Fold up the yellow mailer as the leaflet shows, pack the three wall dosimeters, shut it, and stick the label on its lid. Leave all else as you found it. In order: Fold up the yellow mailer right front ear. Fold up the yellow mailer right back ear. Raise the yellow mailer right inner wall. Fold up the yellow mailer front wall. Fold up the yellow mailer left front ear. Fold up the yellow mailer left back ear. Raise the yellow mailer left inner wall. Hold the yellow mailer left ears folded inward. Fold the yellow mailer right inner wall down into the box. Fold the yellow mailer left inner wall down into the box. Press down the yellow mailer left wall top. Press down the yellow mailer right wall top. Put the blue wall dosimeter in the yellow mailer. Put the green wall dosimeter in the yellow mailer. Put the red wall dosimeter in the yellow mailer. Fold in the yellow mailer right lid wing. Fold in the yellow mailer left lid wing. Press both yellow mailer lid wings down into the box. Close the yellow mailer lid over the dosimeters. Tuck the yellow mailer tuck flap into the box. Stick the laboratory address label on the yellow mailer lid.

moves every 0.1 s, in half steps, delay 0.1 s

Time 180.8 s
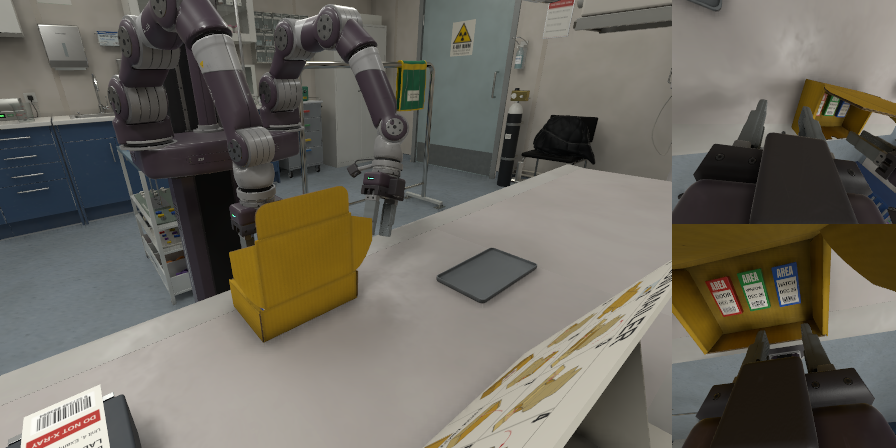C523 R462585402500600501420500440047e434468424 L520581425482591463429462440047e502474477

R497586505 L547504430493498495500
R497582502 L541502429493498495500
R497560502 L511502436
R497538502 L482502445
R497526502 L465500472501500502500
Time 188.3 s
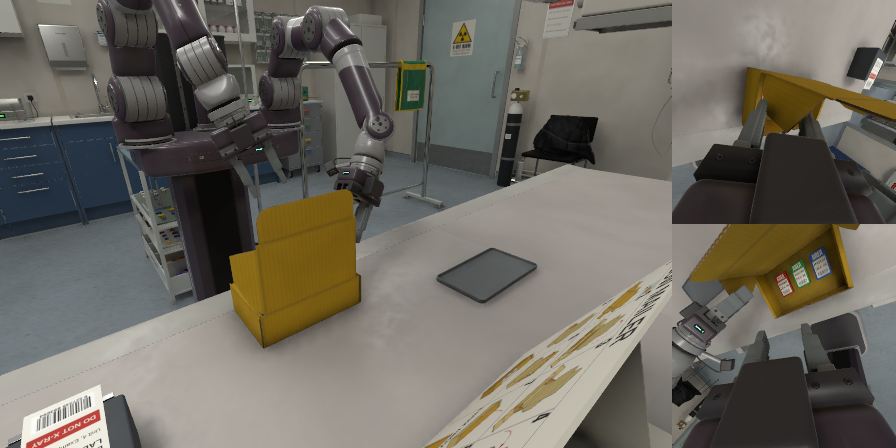C523 R472547411538593501410536474047e415442440 L501573405467581452435443449047e494475471

hold
R501498502
hold
hold
hold
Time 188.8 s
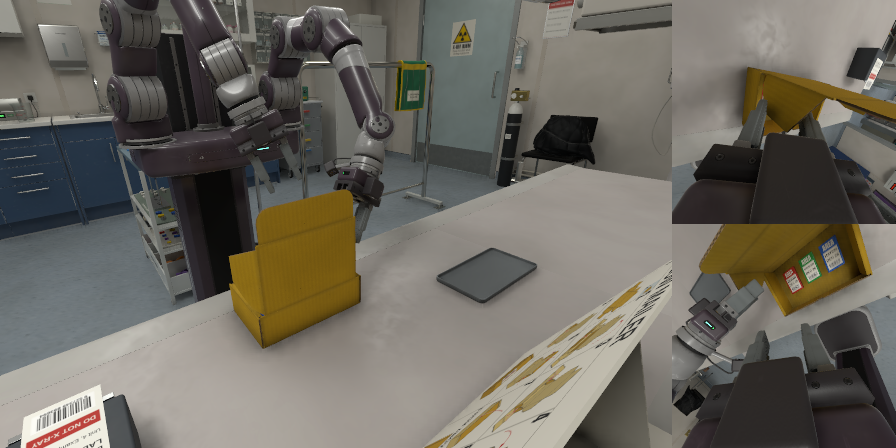C523 R474547413538592499410537476047e416442442 L501573405467581452435443449047e494475471

hold
hold
hold
R467508465499492498500 L489496519
R435518427498482497500 L484494538502500499500
R418520412498478497500 L498490550507500492500
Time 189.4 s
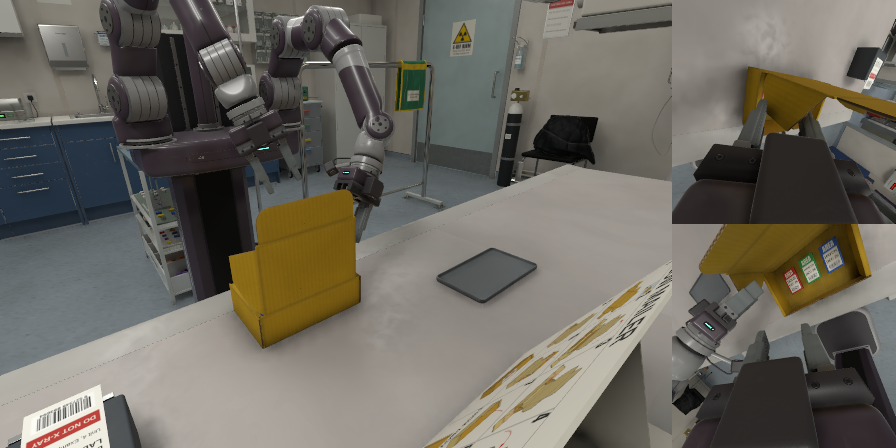C523 R472548411539592500411537474047e415442440 L500573407466581452435443449047e494474472

R417520410496478498500 L521488552512500486500
R420522411494480499500 L540488555515500483500
R424524410494480499500 L554486549516498482500
R439532406496484498500 L558486518513498485500
R459542402496488498500 L554486481510500490500
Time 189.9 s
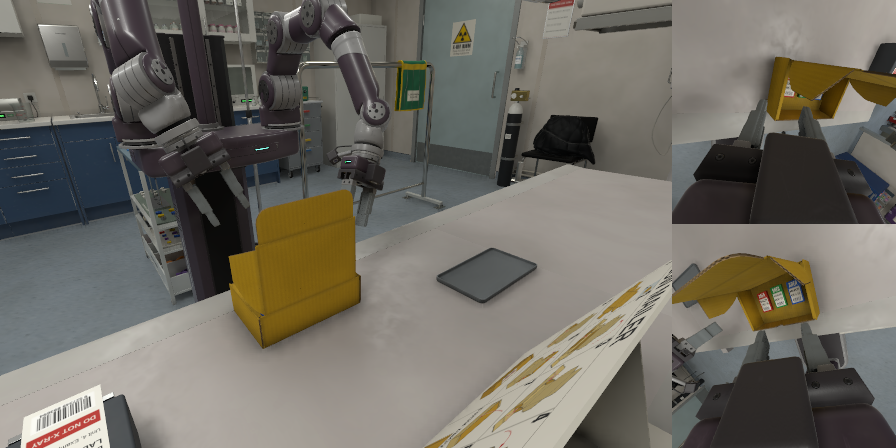C523 R452553387541591505419539456047e406449424 L507571419477588459430456444047e494466478

R490550406499492498500 L541490455
R520554416 L525494445501500502500
R544546440502500499500 L511498446498500504500
R554532465503500498500 L501498453498500504500
R537514486 L498498471
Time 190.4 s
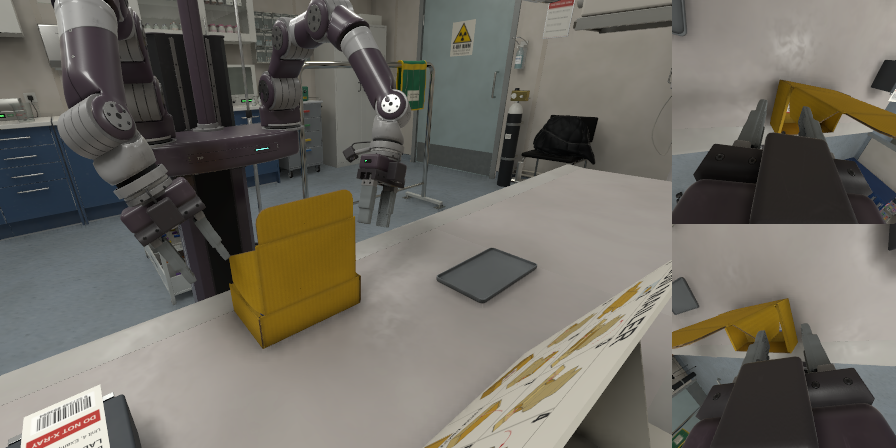C523 R451566364542590508422540451047e407467407 L516569409479591463429460442047e497471472

L498498491498500501500
R502498503
hold
hold
hold
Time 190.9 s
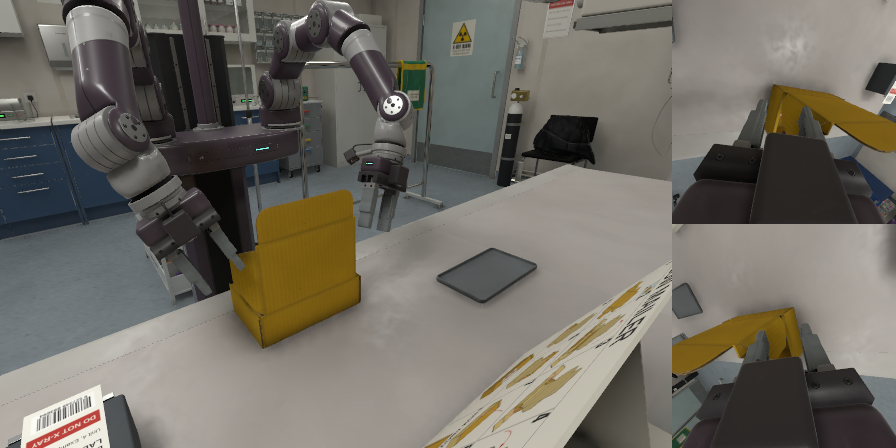C523 R456568362543590509423541452047e410471405 L515569405478590463429459443047e497473470

R500498500 L501498502
L501498502
hold
hold
R511498504 L494498492
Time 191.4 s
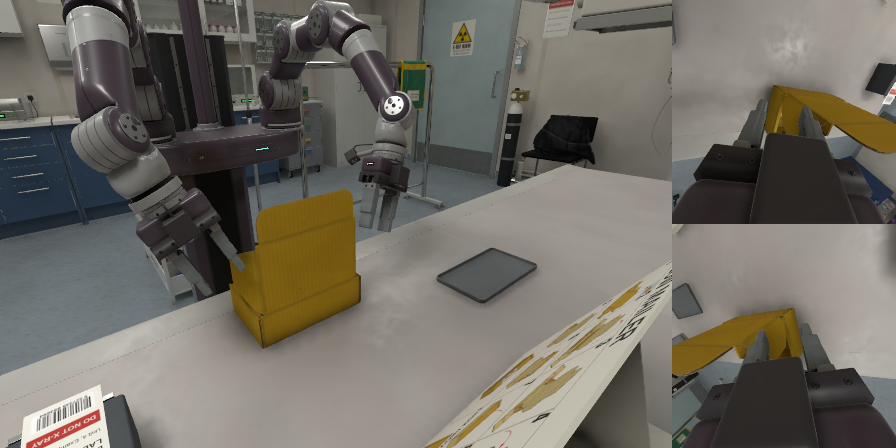C523 R456568362543590509423541452047e410471405 L516569405478590463429459443047e498473470

R522498506 L488498484
R522498508 L485498484
R516498510 L486498488
R513498513 L485498491
R513498513 L485498494
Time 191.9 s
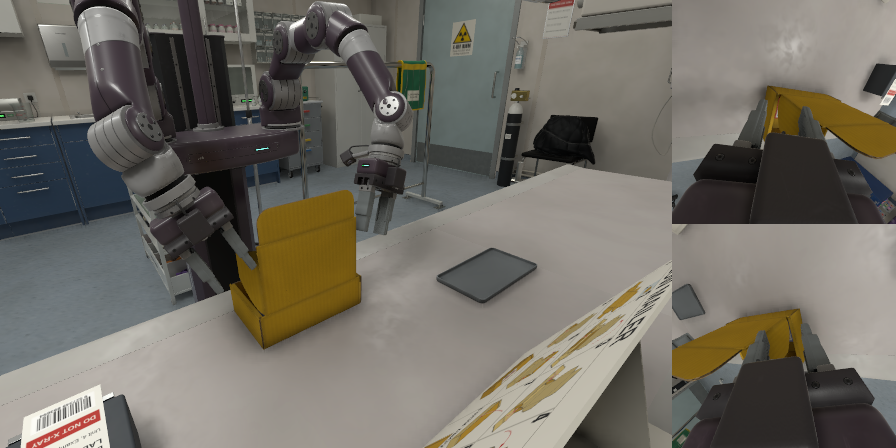C523 R460568363542590509423541452047e412471406 L513569401478590463429459443047e496474468

R509498508
L493498498
hold
hold
hold
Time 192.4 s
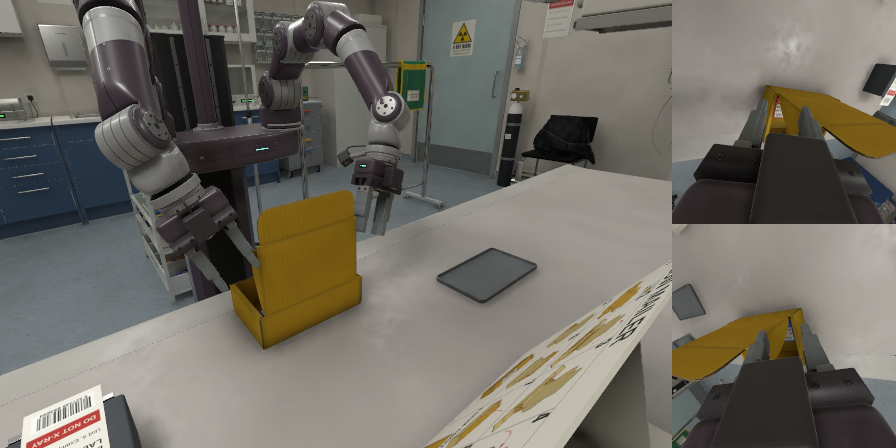C523 R461568364542590508423541452046e413471406 L512569401478590463429459442046e495474468

R507498505
R506500511 L490500500
R493504526 L478506517
R476512547 L463512537
R469520560506496501500 L453522550504502505500
R467528562509494505500 L451530551508504507500
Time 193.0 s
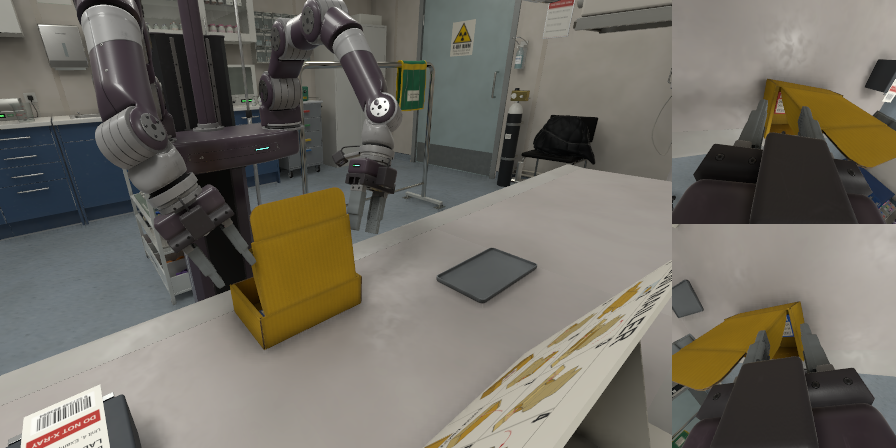C523 R457569371542590509423541451046e411468408 L508571407478590463429459442046e494470470

R469538557511494507500 L454538549509506508500
R470546556513494507500 L456546547512508509500
R475554550512494506500 L461554541512506509500
R480560546509494505500 L465562533509506508500
R486566537 L471568525
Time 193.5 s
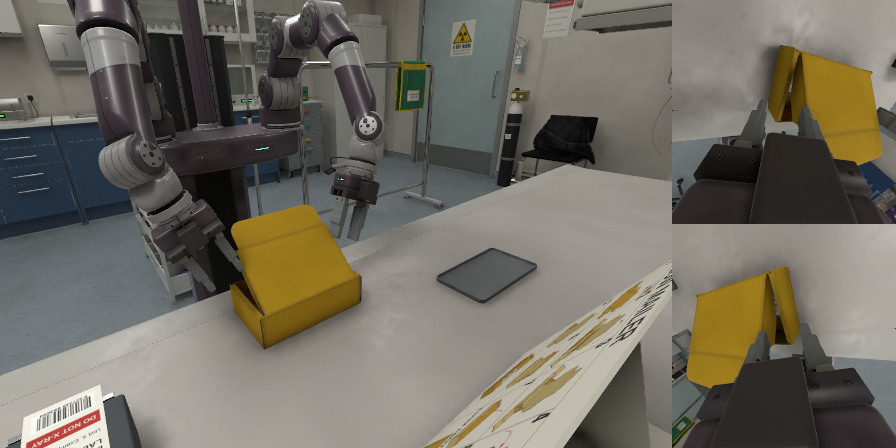C523 R449581382537591517423540451045e410472407 L499582419471591471429460442045e494474470

R492566529504498502500 L476568519
R498548520 L482550509
hold
R508478504 L493480495
R512446499 L498448491
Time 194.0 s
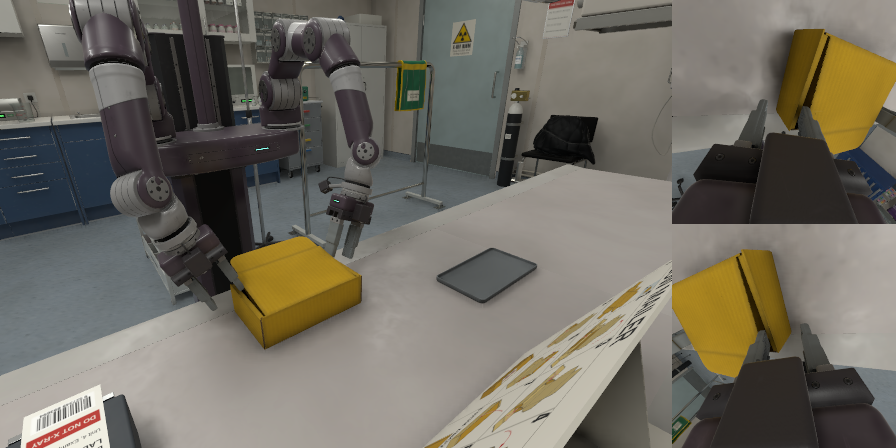C523 R447591384536592519422540451046e411478405 L497592421471591472429459442046e494481469

R509454498 L500454490
R505480503
hold
hold
hold
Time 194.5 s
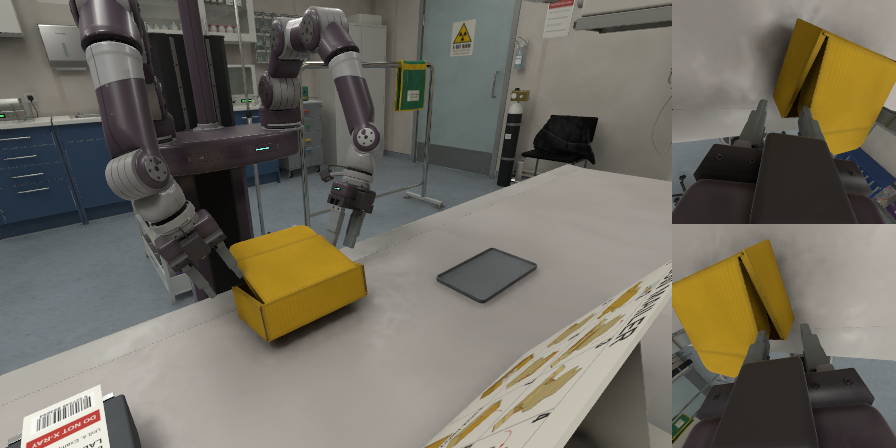C523 R448583383535592519422540451046e411473407 L498585420471591472429460442046e494476470

L494498502
R501498504 L496498501
R500498503 L498500501
L498500501
R500498500 L498500501
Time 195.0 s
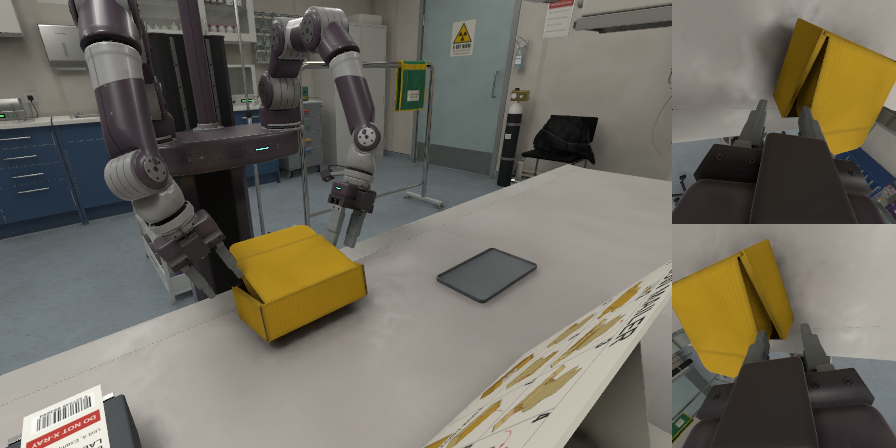C523 R448583383535592519423540451047e411473406 L499585420470591472429460442047e494476470

R497494500 L501498504
R490478490 L513486507
R482454484 L525468509
R483422488 L533442497
R487398500 L534426478497500500500
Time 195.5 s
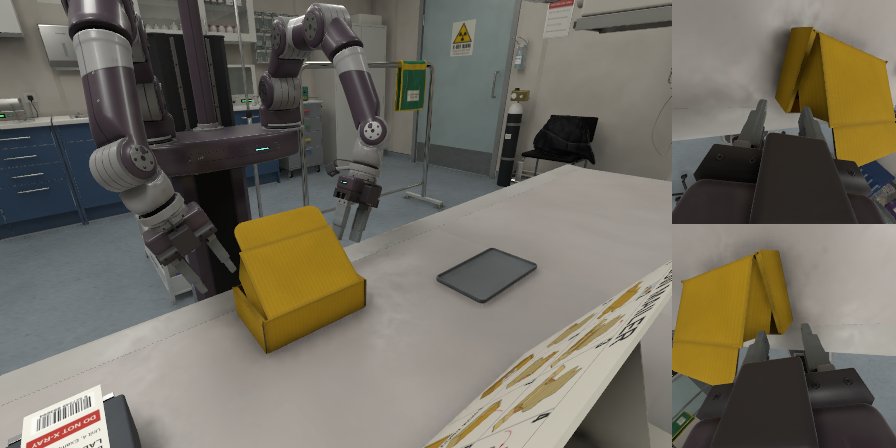C523 R445577380536591519423541451047e408470407 L502580421470591472429459442047e495474471

R491386507 L521438453490498503500
R496386511500502500500 L506466429479498506500
R516400523500508500500 L488500413472498509500
R539420540500514500500 L476522414469498509500
R563454557497520500500 L481520446478498504500
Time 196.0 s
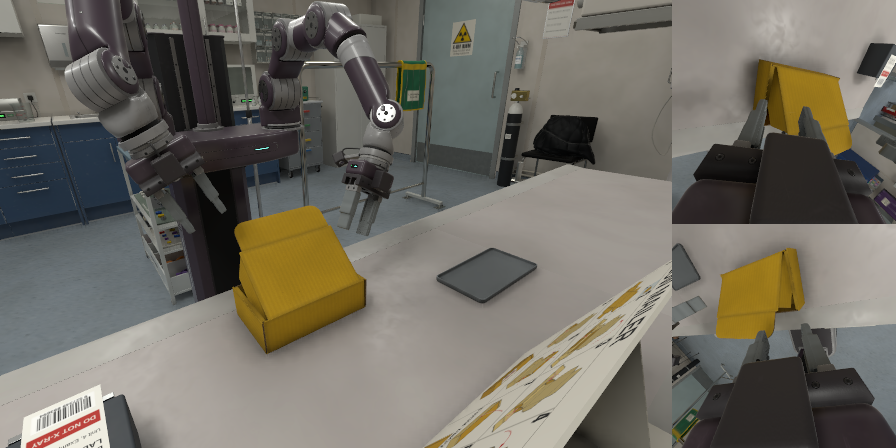C523 R446550384537591517421540454047e403452419 L504571404466584459432448449047e496473470

R580482569494524499500
R586498575493526501500 L498500501
R588500573493528501500
R590502572494528499500
R583500567496526498500
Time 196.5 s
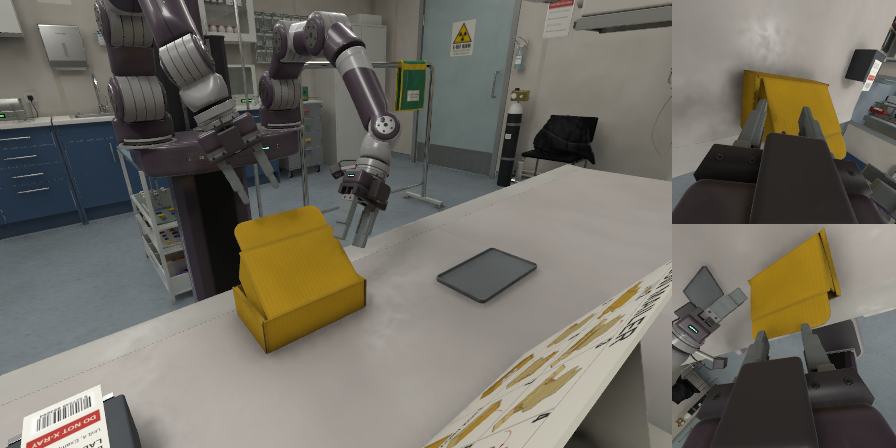C523 R470547403538592502411537473047e413445436 L503573400465581453433443452047e496478468

R553500545496516498500
hold
R501498504
R498498501502500499500 L497498500
hold
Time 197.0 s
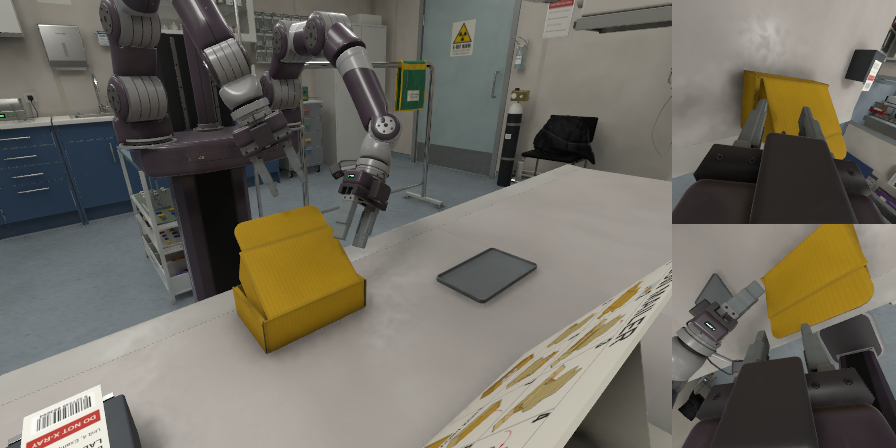C523 R477547408538592497409537479047e417444440 L503573400465581453433443452047e496478468

hold
R495524514 L494514492500502500523
R491552527500502500500 L486528483500504500500
R490566533 L482538481
R490562533500502500500 L483538488
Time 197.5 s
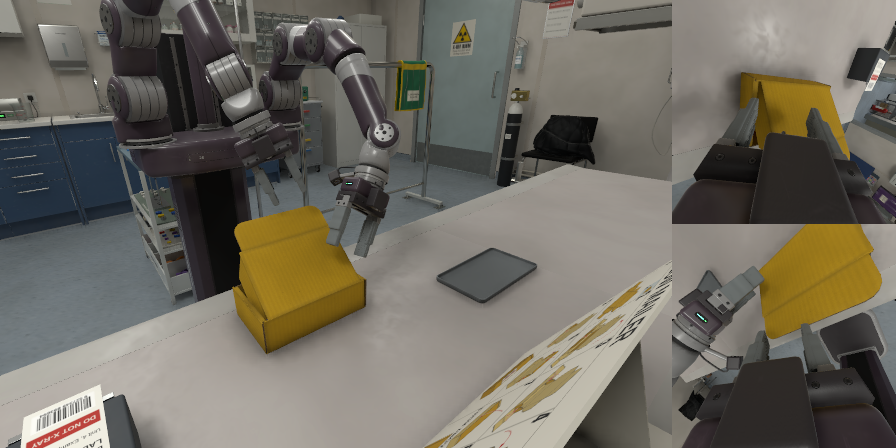C523 R476554412539592498409537480047e418447440 L501577397464581454432443453070e496481466

R488548527 L485532494
R486534521 L489526496
R486530518 L492530499497500502500
R488534517 L490536503494500505500
R493538511 L489534506
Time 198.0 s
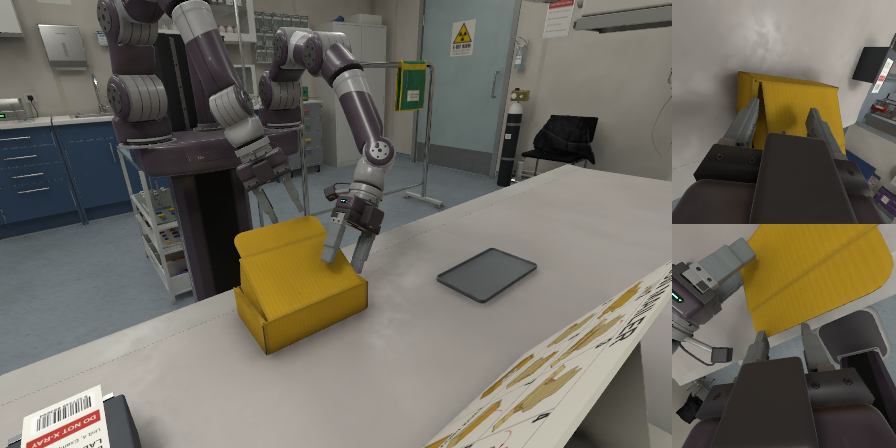C523 R473567419539592497409538481047e420456441 L499584395464579451433442455068e495489464

R497542502
R500550500 L488532507
R506556501500498503500 L487530510
R508560501501488504500
R512556499503476508500
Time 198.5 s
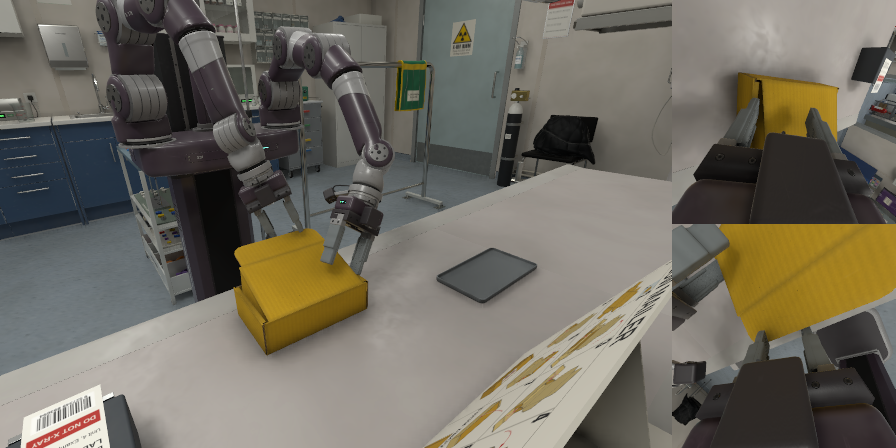C523 R473579420538593499409537479048e422465440 L498585395465580450432442455068e495489464

R519544492503462508500
R527530486502454509500
R531510481499448506500
R530492477496444501500
R522486480494448499500
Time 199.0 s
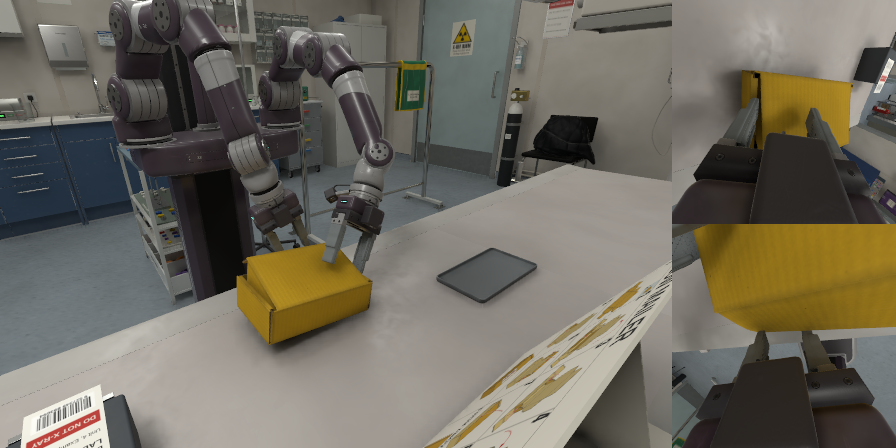C523 R477586418528595514423531445048e432473431 L499585396466580451431443455068e495488464

R518490481496456498500 L482528504
R520494480496468498500
R524496479495480497500
R522494483495488497500 L489530509502500506500
hold
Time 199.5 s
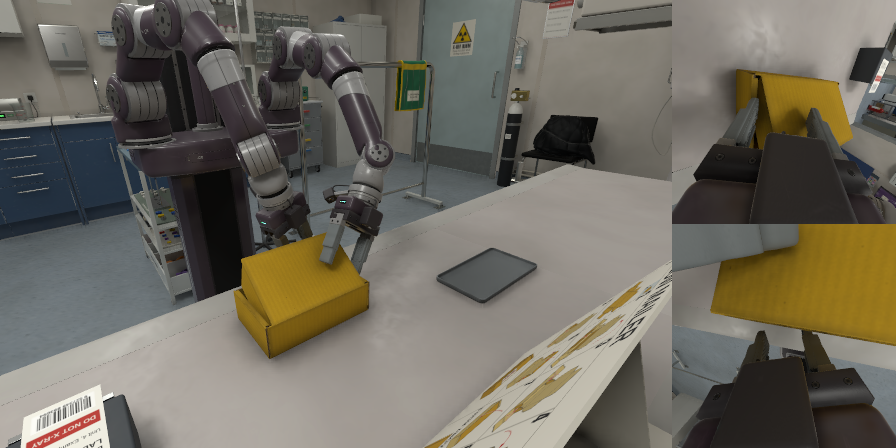C523 R479586415525595518438530428048e433475428 L498585395464579450433441455069e495489464

L490532510
hold
R506494495
R513494487499498498500
R518492481499496498500
R516492482
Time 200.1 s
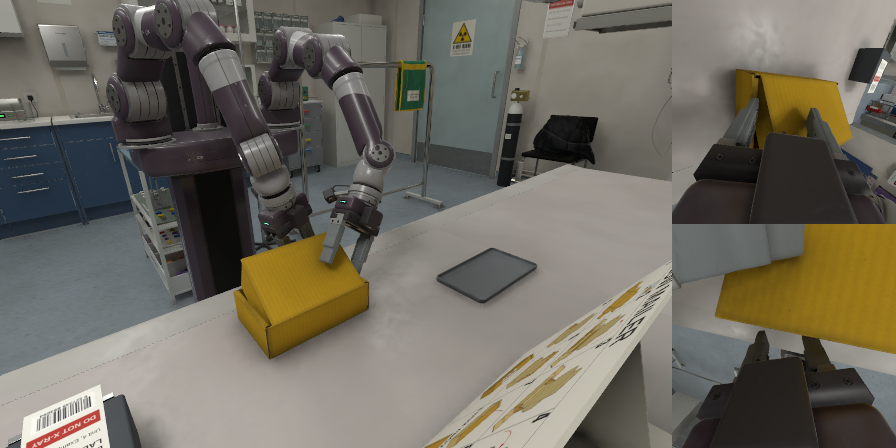C523 R481586413525595518439530426048e434477427 L498585395464578450434440455069e495489464

hold
hold
hold
R502498496 L489534509515502493500
R503500498 L488538507526502485500
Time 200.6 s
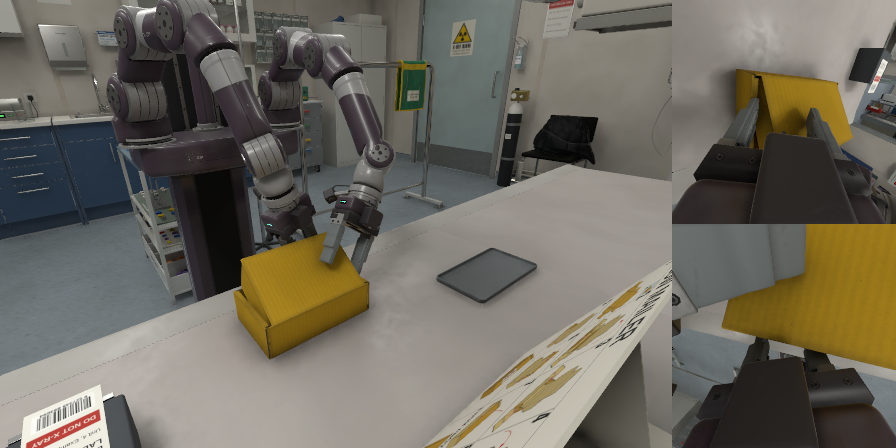C523 R482586412525595518440530426047e434477427 L498585395464579450433441454069e495489464

R502498499 L485540504531502478500
R500494500 L487540503530504474500
R497490505492496496500 L490538500527504473500
R491482507487492493500 L493534501525502473500
R476472509489492493500 L489522506525502470500
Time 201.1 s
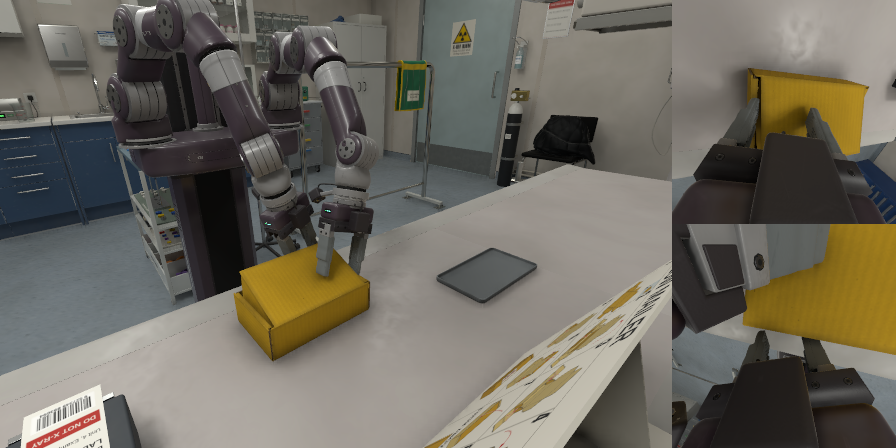C523 R480586414527595515442529424047e433475429 L497587395486596475422474444070e486486456

R458460508 L487510505526500465500
R437448491 L487506505528496458500
R416448464491496505500 L491508505525494455500
R397480398469486512500 L495516504519494462500
R389516346448476518500 L500514500510496477500
